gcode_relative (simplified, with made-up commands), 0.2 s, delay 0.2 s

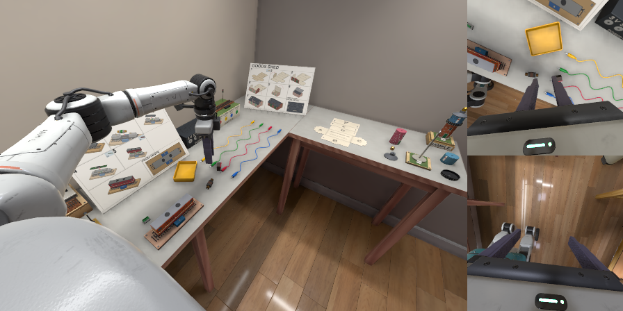R 345 -274 376, 0 0 -100, 0 -100 0, 128. L 524 456 103, 0 0 -100, 82 57 0, 37. Base. Head 37 39. Camera 139 52 553, 62 47 -63, 60 -80 0

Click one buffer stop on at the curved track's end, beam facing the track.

M100 (base) 16.8 0.0 0.0
